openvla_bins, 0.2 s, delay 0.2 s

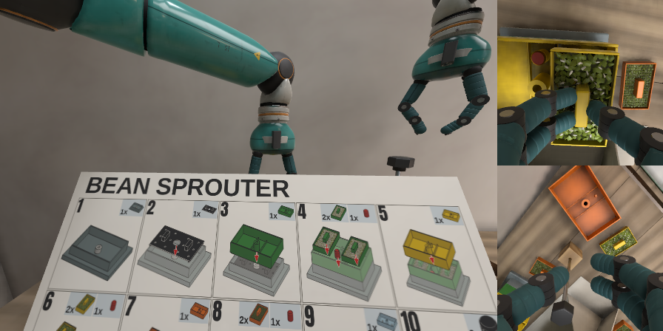R 361 -76 322, 0 98 19, 67 14 -73, 18, tips 0 -18 145, 12 17 146, -12 17 146. L 48 61 356, 0 98 20, 100 -1 5, 7, tips 0 14 146, 12 -10 147, -12 -10 146. Base. Camera 312, 0 -98 -20

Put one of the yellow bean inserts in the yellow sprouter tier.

128 128 128 128 128 128 37 128 128 128 128 128 128 128 128 128 128 139 130 128 128 128 0 128 128 128 128 128 128 128 128 128 128 128 128
